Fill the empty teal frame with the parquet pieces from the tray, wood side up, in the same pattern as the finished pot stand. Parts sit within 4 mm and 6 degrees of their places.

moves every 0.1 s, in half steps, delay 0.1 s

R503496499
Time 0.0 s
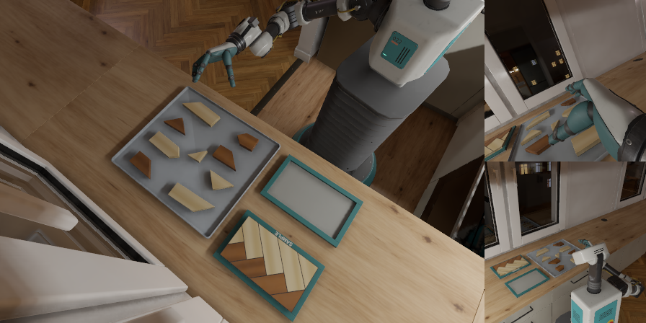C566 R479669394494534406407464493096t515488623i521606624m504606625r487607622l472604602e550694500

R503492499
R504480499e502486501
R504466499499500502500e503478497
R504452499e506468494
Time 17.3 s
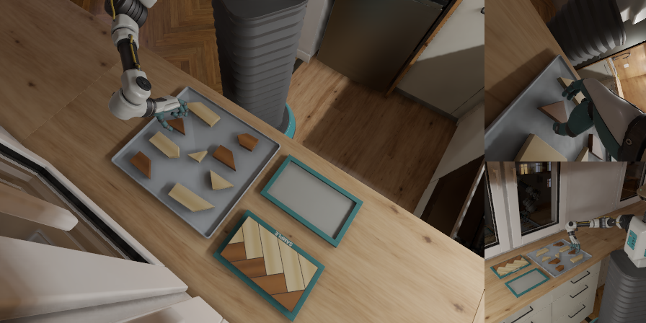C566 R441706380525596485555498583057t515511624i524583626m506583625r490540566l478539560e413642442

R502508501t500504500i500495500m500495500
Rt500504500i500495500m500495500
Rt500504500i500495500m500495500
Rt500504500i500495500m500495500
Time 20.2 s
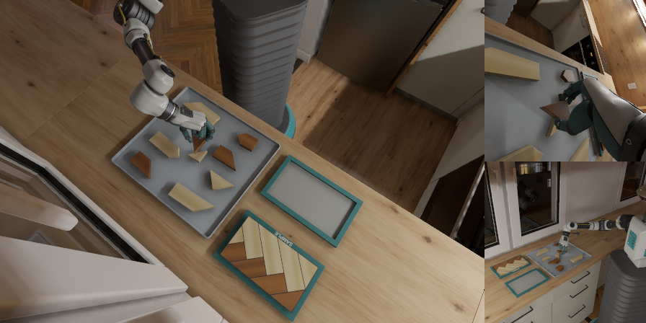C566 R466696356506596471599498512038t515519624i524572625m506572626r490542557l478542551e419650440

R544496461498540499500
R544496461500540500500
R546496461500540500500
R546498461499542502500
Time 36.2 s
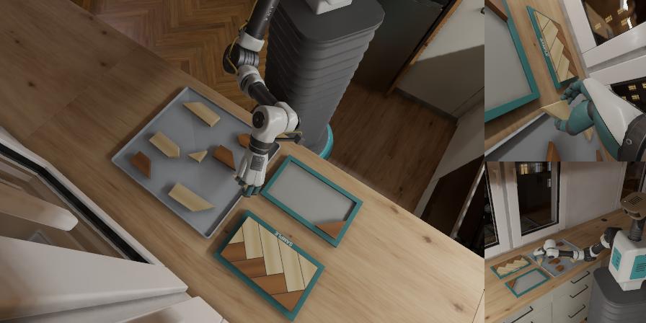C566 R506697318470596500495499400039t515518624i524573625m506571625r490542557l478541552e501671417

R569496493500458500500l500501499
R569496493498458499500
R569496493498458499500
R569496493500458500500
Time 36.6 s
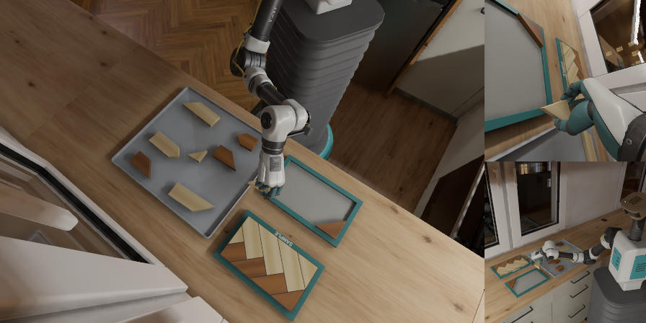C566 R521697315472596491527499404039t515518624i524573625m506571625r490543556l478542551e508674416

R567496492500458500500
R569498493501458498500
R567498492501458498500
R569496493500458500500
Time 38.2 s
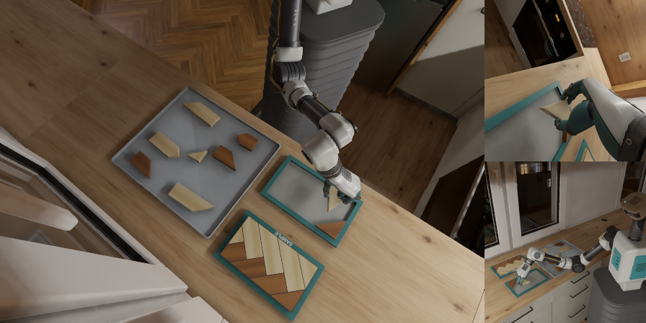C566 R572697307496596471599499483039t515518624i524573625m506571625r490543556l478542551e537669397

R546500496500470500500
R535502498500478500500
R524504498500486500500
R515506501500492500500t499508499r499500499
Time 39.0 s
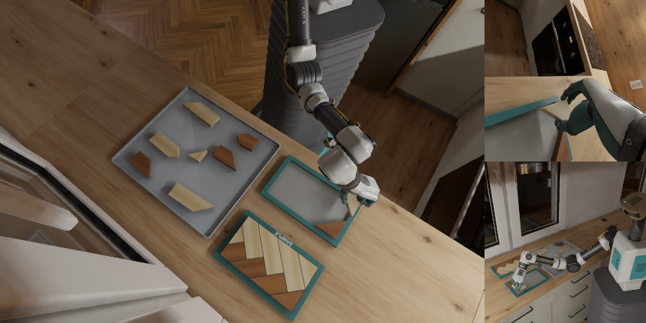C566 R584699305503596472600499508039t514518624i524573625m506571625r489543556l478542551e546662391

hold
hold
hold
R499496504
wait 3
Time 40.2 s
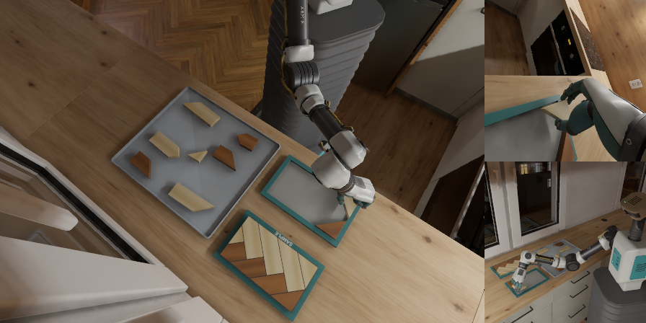C566 R583702305509597476599493508039t514518624i524573625m506572625r489543556l478542551e543661389

R497512503503500486500
R499510504502500490500
R501508503500500494500t501508499
R503506503
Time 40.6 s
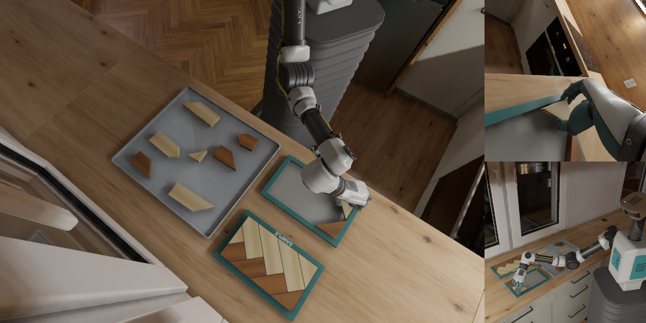C566 R582705305518596478598483508039t514518624i524573625m506572625r489543556l478542551e540661389

R501504503
hold
hold
hold
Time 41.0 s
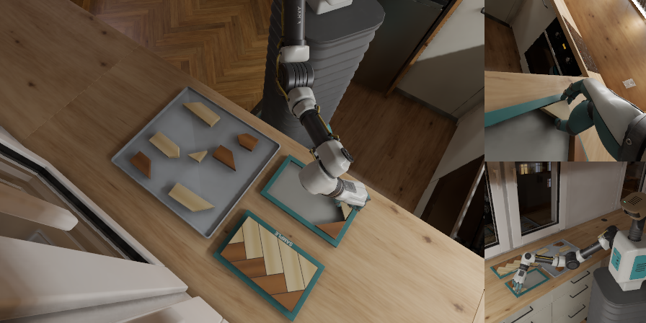C566 R582706305519596478598482508039t515518624i524573625m506572625r489543556l478542551e540661389

Rt500504500i500498500m500498500
R501494503t499500500i500499500m500499500
R504494501t500498500i500502500m500502500
R506494502t500496500i500505500m500504500
R510494502t500490500i500512500m500513500r500499502l500499501
R513494500i500511500m500513500r501497503l501498505
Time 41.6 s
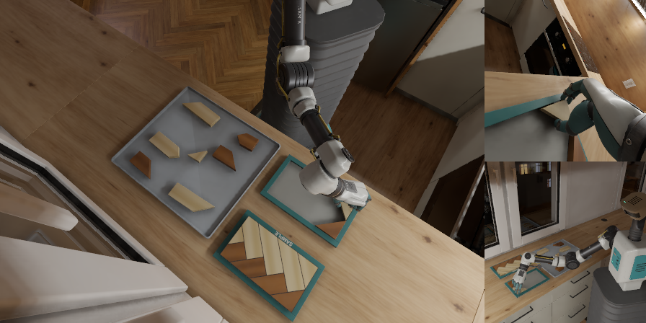C566 R582706305519596478598482508043t515516624i524575625m506574625r489543556l478542551e540661389

R515496501t500495500m500509500r500498506l501499503
R514496503r500499504l501498505
R509496503l501499504
R505496504r500500502
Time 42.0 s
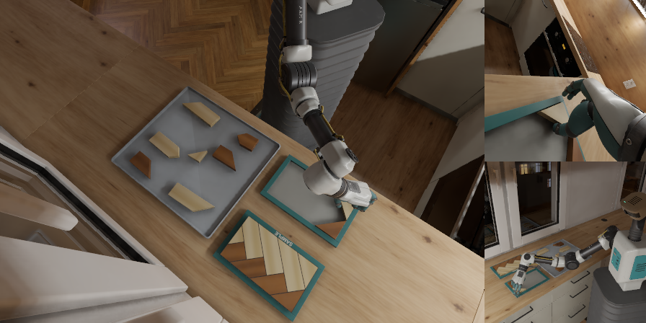C566 R585706305519596478598483508063t514508624i524586625m506586626r490540561l478540556e542660389

Rr500500502
R503494503r500500502l500500502
R501478503r500500502
R501462503r500500502
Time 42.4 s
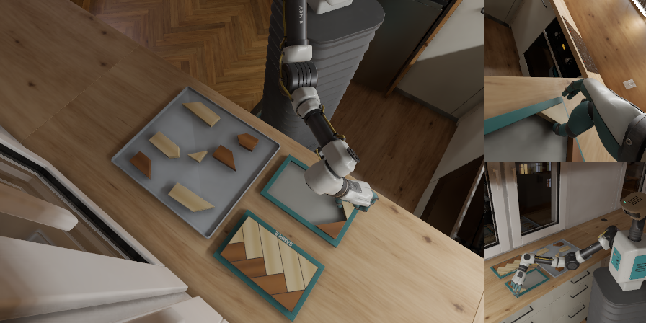C566 R586705305519596478598483508063t514508624i524586625m506586626r490540564l478539559e542660389

R501458504r500500502
R501464504
R499476502
hold
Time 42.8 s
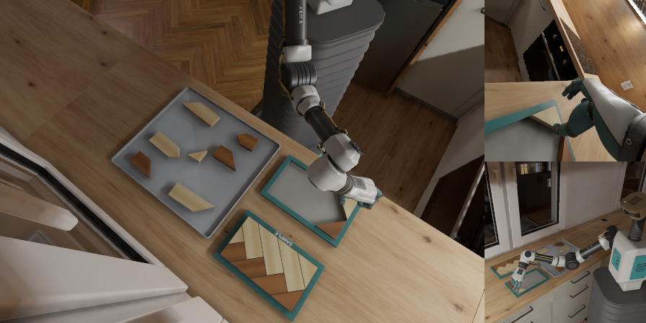C566 R586698305519596478598483508063t514508625i524586625m506586626r490540566l478539560e542660388

R501496503
hold
hold
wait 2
Rt501498500i499503500m500495498
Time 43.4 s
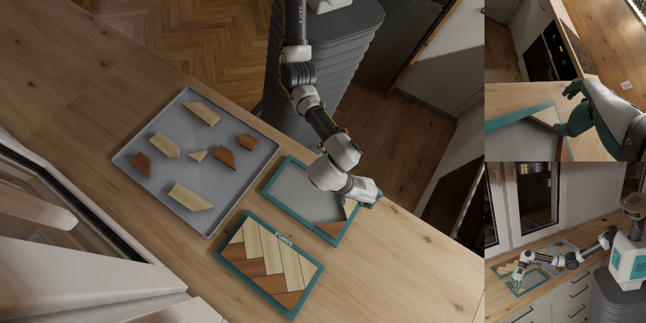C566 R586698305519596478598483508063t514508625i524586625m506586626r490540566l478539560e542660388

Rt500492501i496510501m499481489
Rt500485500i494515500m499462470
Rt500483498i493515498m500465456
Rm501480462
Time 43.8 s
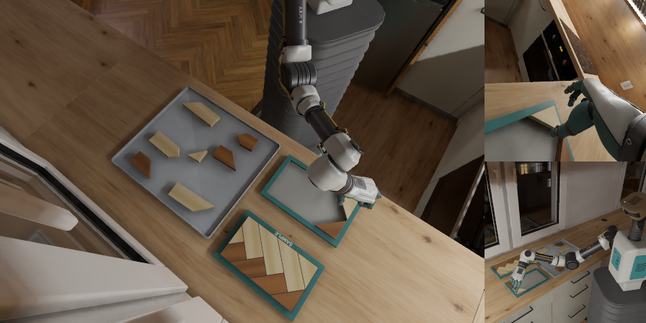C566 R586698305519596478598483508066t514496625i519599626m505555605r490540566l478539560e542660388

Ri497504498
Ri499502499m500499493
hold
hold
R488492504498508499500t500510502i499489502
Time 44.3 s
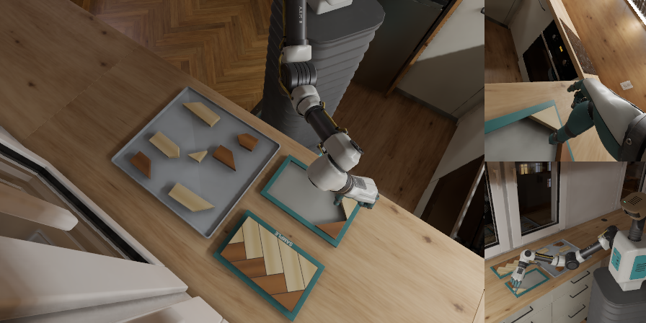C566 R586698305519596478598483508071t515488623i515605624m506544575r490540566l478539560e542660388

R471490504497516501500
R449492505497526503500t500509501i500490501
R436494506495532502500t500505500i500495500
R425496507495538502500t500503500
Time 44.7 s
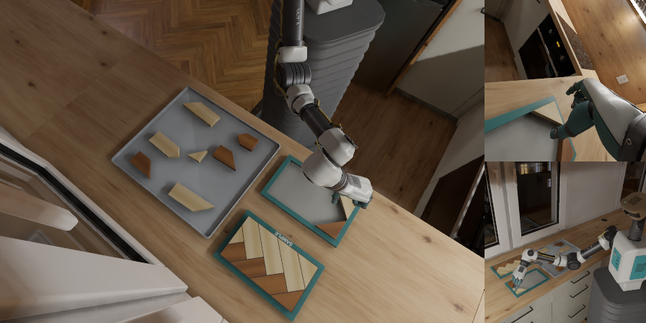C566 R580697305516596475599483499056t515498625i515595625m506543575r490540566l478539560e537664392

R423496506495540502500t500501500i500497500m500500499
R423496506494542504500t500506501i500493501m500500498r500500499l501500498
R425498507494540504500t500501500i501500500m501500500r500500501l501500500
R423498506496540505500i500502500
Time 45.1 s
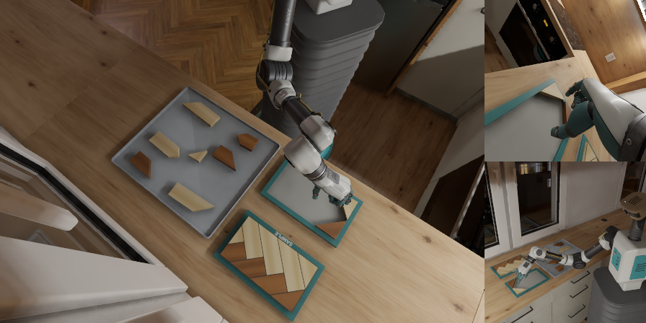C566 R563697305505595468594485470048t515503625i515588626m506543573r490540565l479539559e522671403

R424498504496540505500m500500501r500500501l500500501
R424496504495542507500
R424498504495542507500
R422496504495542507500
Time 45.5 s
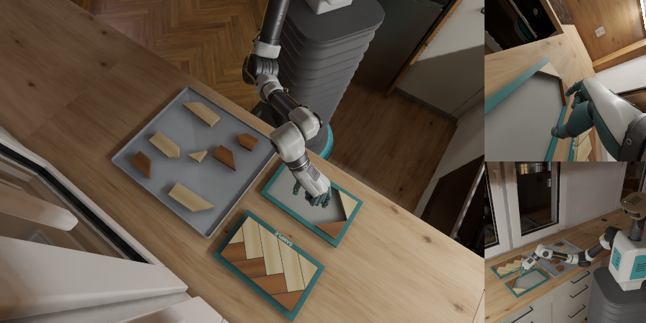C566 R547697306492594466583487445051t515501625i515591625m506543574r490540566l479539560e513673410

R424498504497540508500
R425498502497540508500
R425498502497540508500
R423496502498540506500
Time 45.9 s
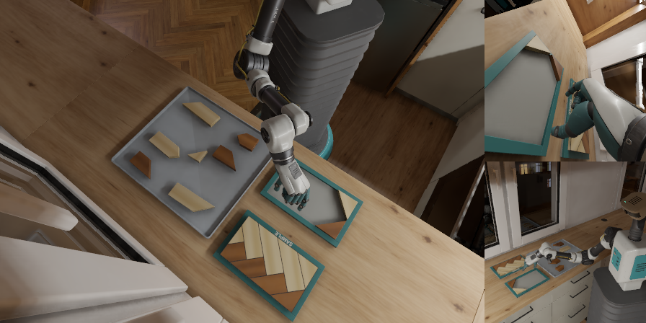C566 R533697306480593468567489427051t515501625i515592625m506543574r490540566l479539560e507673414

R423496502500542506500
R423496502499542508500
R425498502501542509500
R425498502501540509500
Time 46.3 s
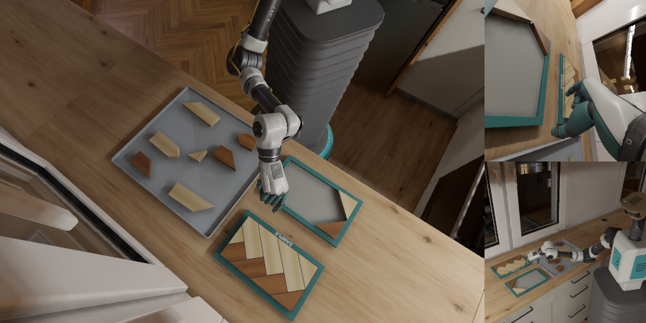C566 R515697307467591475542491410051t515501625i515592625m506543574r490540566l479539560e502671416

R423498500502540507500
R423498500502540507500
R423496500502542507500
R421496501502542507500
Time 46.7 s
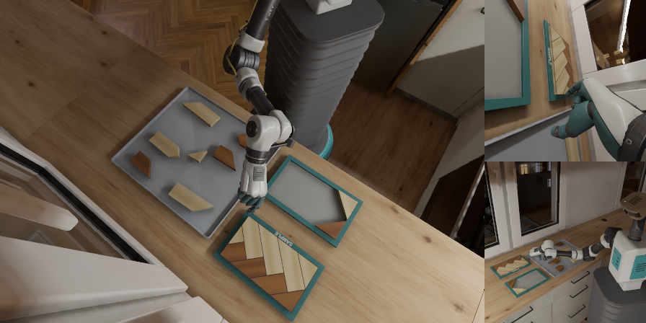C566 R499697307458590487516493401051t515501625i515592625m506543574r490540566l479539560e500669414

R421496501502542507500
R423498500502540507500
R423498500504540508500
R423496500504540506500
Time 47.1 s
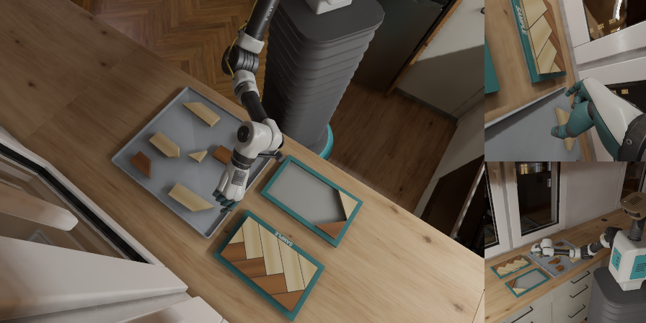C566 R484697308453588500491494401051t515501625i515592625m506543574r490540566l479539560e500667411

R422496499504540506500
R423496500504540506500
R429498502504536506500
R442500502502530505500
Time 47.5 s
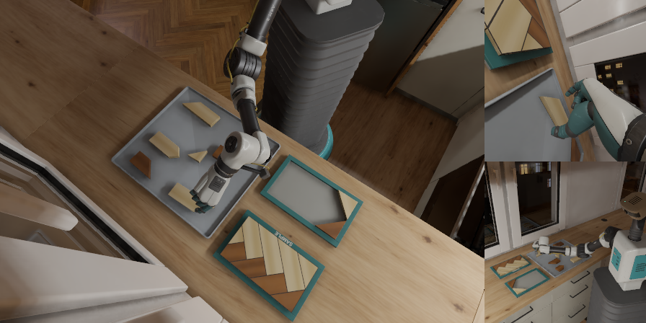C566 R467697308452586518461497408051t515501625i515592625m506543574r490540566l479539560e502662401

R452502502503524503500
R468504501503518503500
R478504503501512503500
R490506503
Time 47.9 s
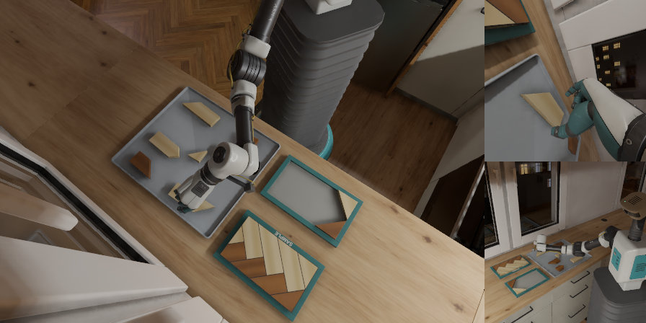C566 R458699308454585527447498415051t515501625i515592625m506543574r490540566l479539560e505658395

R497502503500502500500
hold
R501496503
hold
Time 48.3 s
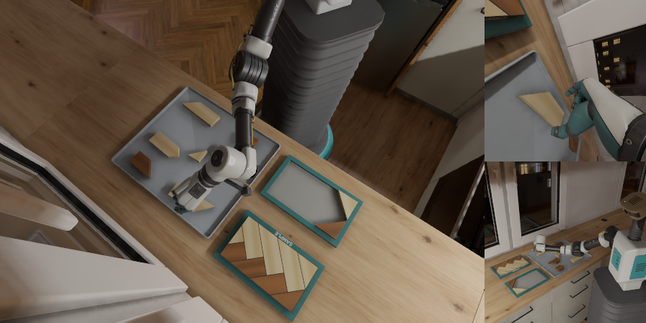C566 R457700308454584528446498416051t515501625i515592625m506543574r490540566l479539560e506658395

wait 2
R502514505499500502500t500504500i500496500
R502530505501500503500
R504536508i500496500
R503524503t500504500i500496500
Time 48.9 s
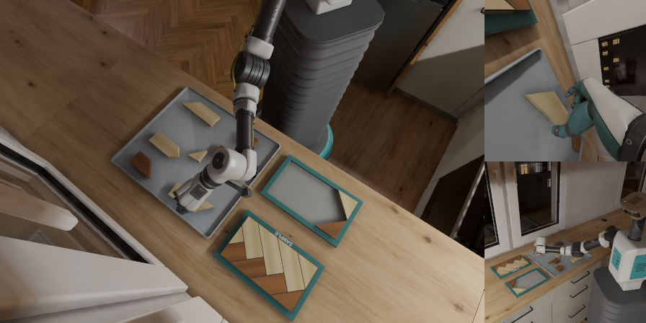C566 R457705309454584529445498416046t515505625i515588625m506543574r490540566l479539560e508659394

R503514503i500495500
R501506503t500503500i500495500
Rt500503500i500495500
Rt500503500i500495500
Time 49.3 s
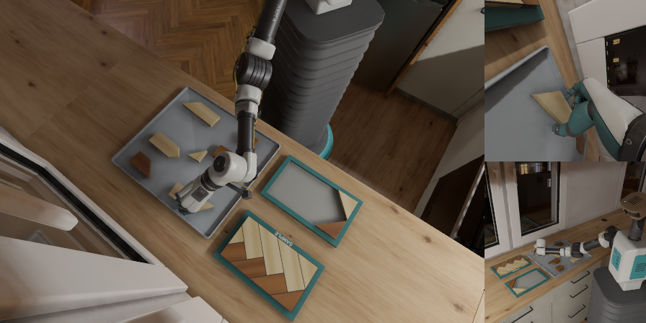C566 R457708309453584529446498416040t515508625i515583625m506543574r490540566l479539560e509659394

Rt500503500i500495500
Rt500503500i500495500
Rt500503500i500495500
Rt500504500i500495500
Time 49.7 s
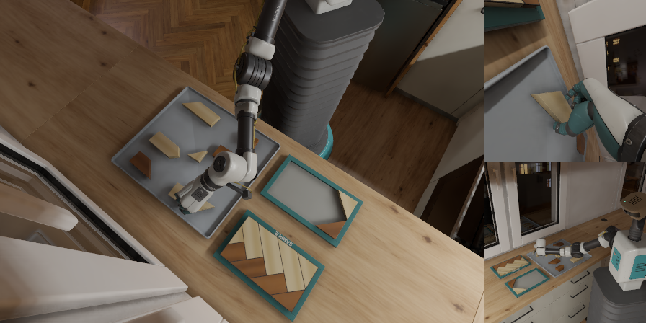C566 R457708309453584529446498416033t515512625i515576626m506543574r490540566l479539560e509659394

Rt500504500i500495500
Rt500501500i500498500
Rt501505499i501494499m500500499r500500498l500500499
Rt501509499i501491498m500500497r500500497l501500497
Rr500500497
R503484503t500510499i500491498m500500497r500500497l501501497
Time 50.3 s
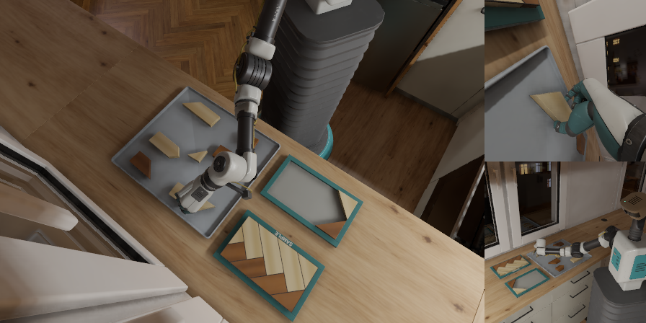C566 R457708309453584529446498416030t515513624i515573625m506543572r490540564l479539557e509659394

R503462503i501491499m500500497r500500497l501500497
R516444504500492500500m500500497r500500497
R541440504500478500500m500500497r500500497l500500498
R564454506500466500500
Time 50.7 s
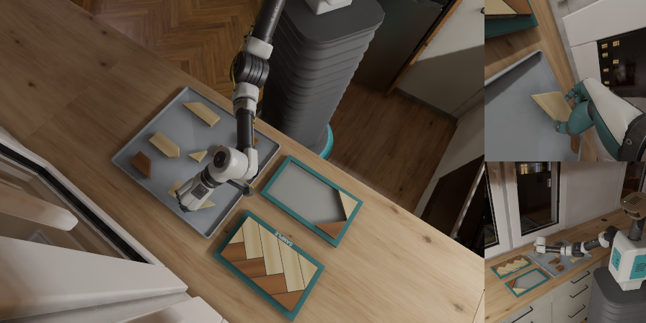C566 R459701308453584527449498414030t515514624i515573626m506543569r490540561l479539555e506659396

R574472508500460500500m500500497r500501497l500500498
R576488507500458500500
R576496507500458500500m500500497l500501498
R577498505500458500500
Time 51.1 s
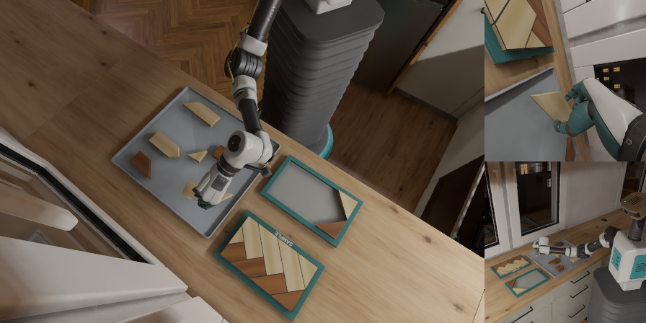C566 R474696309446584511477498403030t515514624i515573626m506543565r490541558l479540552e502665407

R575498504500458500500m500501498r500501499
R575496504501458498500
R574496506501458498500m500501499l500501499
R574496506500458500500r499501499
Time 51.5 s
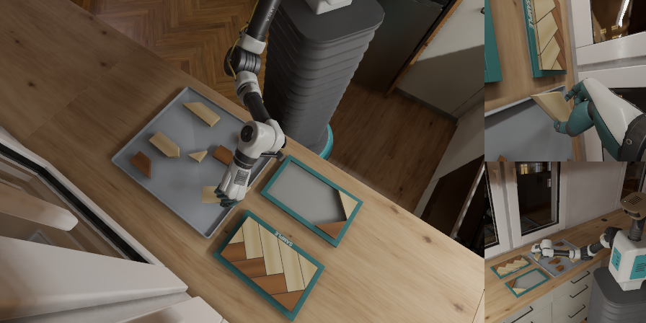C566 R487696308445584497502498400030t515514624i515573626m506544563r490541557l478541552e501668411

R577498505500458500500
R575496504500458500500
R575496504501458498500
R573496505501458498500
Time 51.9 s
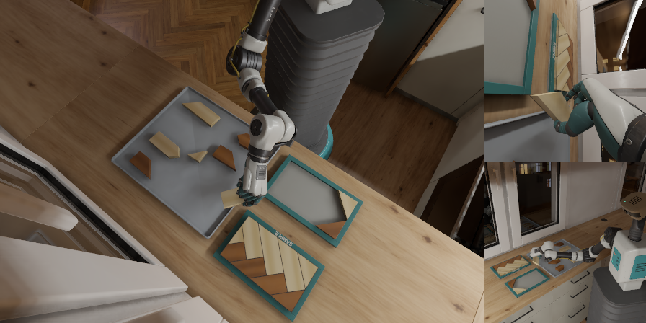C566 R502696308448583482531498405030t515514624i515573626m506545563r490542556l478542551e502671415

R573496505501458498500
R573496503500458500500
R573496503498456499500
R573496503498456499500
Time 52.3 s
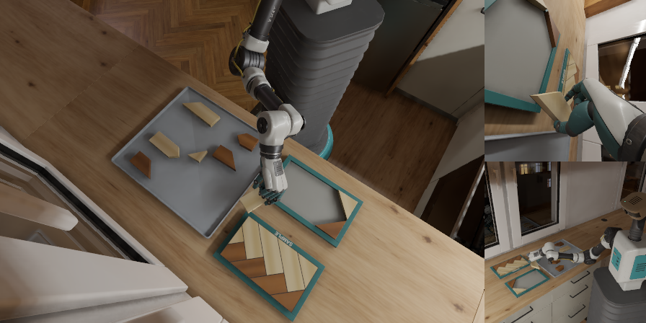C566 R519696308457584466560498420030t515514624i515573626m506545563r490542556l478542551e505674418

R573498503500458500500
R571496503500458500500
R571496503501458498500
R571496503501458498500
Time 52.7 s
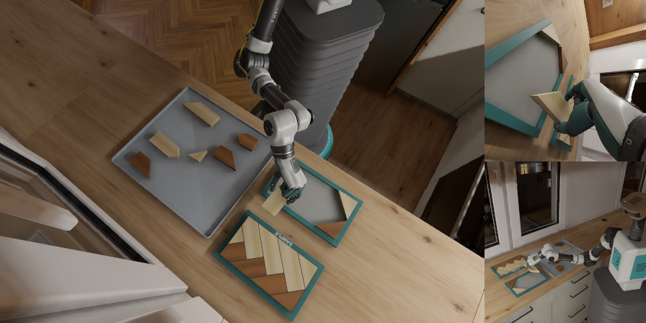C566 R531697308467583456578498438030t515514624i515573626m506545563r490542556l478542551e508675417

R573496503500458500500
R571496503500458500500
R571496503500458500500
R572496501500458500500
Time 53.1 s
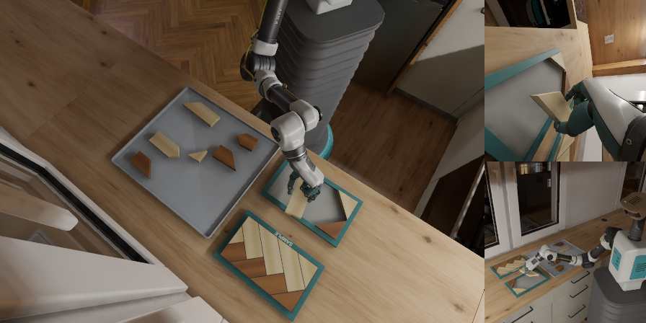C566 R546696308481584449593498463030t515514624i515573626m506545563r490542556l478542551e514675414

R571498503500458500500
R571496503500458500500
R567496503501460498500
R563498502501462498500
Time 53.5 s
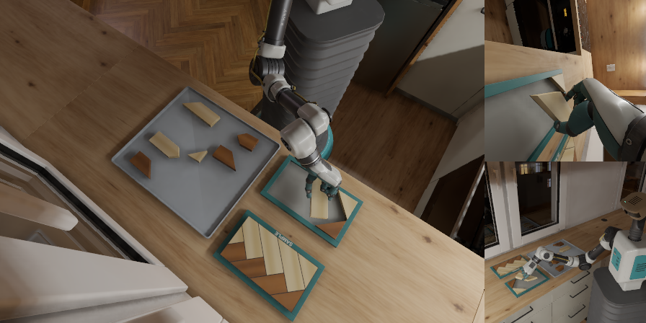C566 R562697308498584445600498494030t515514624i515573626m506545563r490542556l478542551e523674408

R552500502500468500500
R540502502500476500500
R526504503500484500500
R514506503500492500500
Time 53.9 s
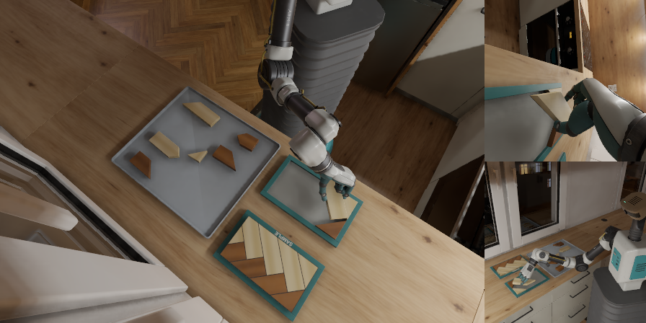C566 R571698307507584446599498511030t515514624i515573626m506545563r490542556l478542551e528673404

R508504503500496500500
hold
R501498503
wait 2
R497502501502498494500
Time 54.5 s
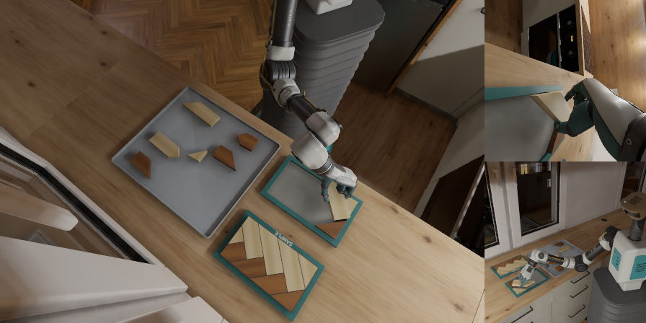C566 R572699307509584446599498514030t515514624i515573626m506545563r490542556l478542551e529673403

R492508499505498487500
R490514498505498481500
R490516498504498476500
R494516500504500478500
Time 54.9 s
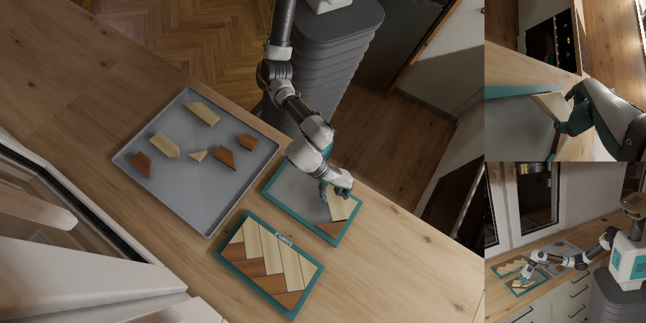C566 R571701307516584448598491515030t515514624i515573626m506545563r490542556l478542551e525672403

R496512501503500480500
R499510504501500485500
R501508504
R501506503
